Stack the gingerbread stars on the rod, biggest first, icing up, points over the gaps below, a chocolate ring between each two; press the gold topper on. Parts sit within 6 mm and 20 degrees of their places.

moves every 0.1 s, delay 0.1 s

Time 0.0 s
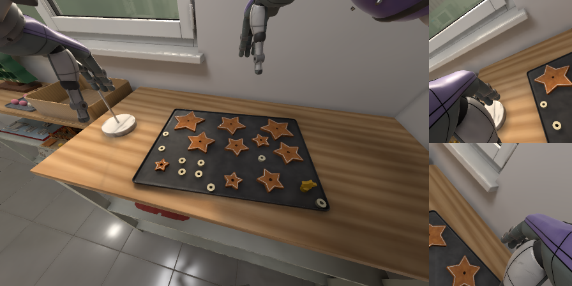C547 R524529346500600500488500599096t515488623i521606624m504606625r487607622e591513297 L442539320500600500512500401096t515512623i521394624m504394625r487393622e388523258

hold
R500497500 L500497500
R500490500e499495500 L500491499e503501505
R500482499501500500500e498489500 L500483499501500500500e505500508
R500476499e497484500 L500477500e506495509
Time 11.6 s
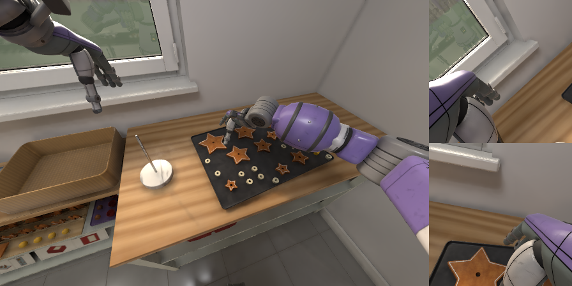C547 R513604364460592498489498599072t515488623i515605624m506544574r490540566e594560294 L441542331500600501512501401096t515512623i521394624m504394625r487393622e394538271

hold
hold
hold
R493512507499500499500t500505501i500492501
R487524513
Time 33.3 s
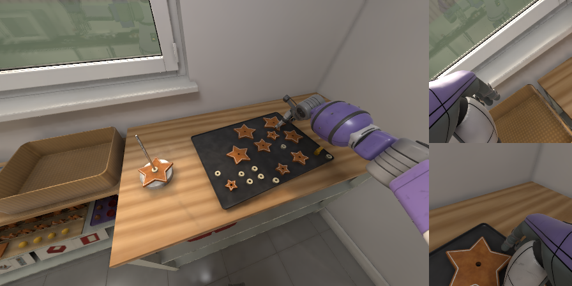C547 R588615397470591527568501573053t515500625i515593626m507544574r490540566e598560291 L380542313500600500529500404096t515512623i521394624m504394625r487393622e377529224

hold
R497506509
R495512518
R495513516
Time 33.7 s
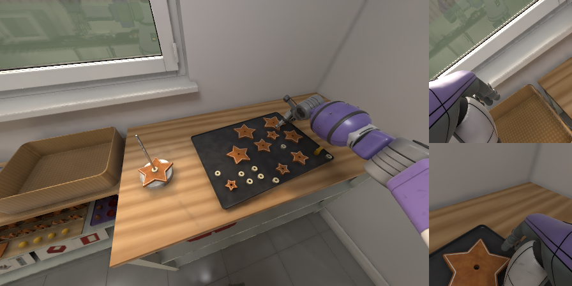C547 R589616399470591528569500573053t515500625i515593626m507544574r490540566e595561293 L380542313500600500529500404096t515512623i521394624m504394625r487393622e377529224

R497513509500501500500
R498513504
R499512501t500502500i500499500
R500509500500500499500t500504498i500497499
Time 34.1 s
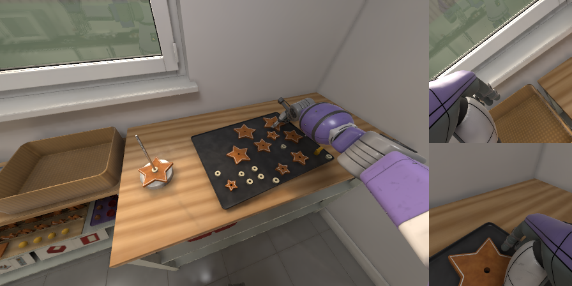C547 R587621403470591528569500572053t515500625i515593626m507544574r490540566e587562298 L380542313500600500529500404096t515512623i521394624m504394625r487393622e377529224

R499505501t500504498
Rt500506496i500496498
R500503500t499507494i500493493
R500503500t499505494i500493493
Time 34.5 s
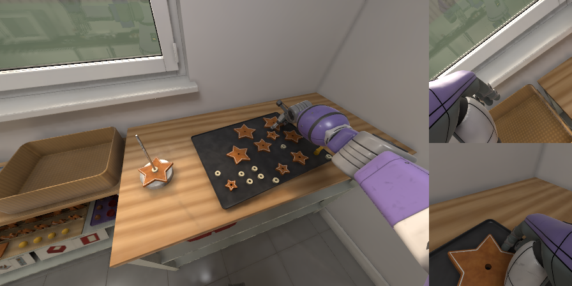C547 R587624404471591528569500572049t516504622i515591625m507544574r490540566e585563299 L380542313500600500529500404096t515512623i521394624m504394625r487393622e377529224

Rt500503499i500496498
Rt500504505i501494504m500500499r500500499
Rt500509506i501488505m500500497r500500497
R499499500t500512504i501484503
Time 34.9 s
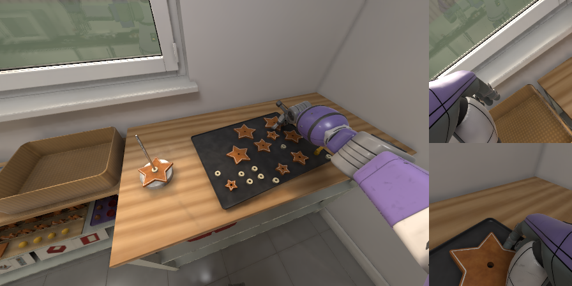C547 R587624404471591528569500572045t515507620i515590621m507544574r490540566e585563299 L380542313500600500529500404096t515512623i521394624m504394625r487393622e377529224

R498492500t500512501m500500497r500500497
R497482499500499500500t500514497i501485497m500500497r500500497
R488473493500496500500m500500497
R475470486500492500500t501515497i501487497m500500497r500500497
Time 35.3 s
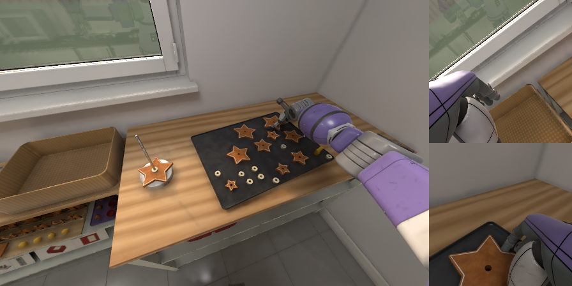C547 R586620403470591528568500573044t515506623i515587624m507544570r490540562e587562298 L380542313500600500529500404096t515512623i521394624m504394625r487393622e377529224

R466474481500489500500e524493486
R461478479500487500500t499510498i501483499m500500497r500501497e519493488
R457480477500486500500e515494490
R457481477500486501500
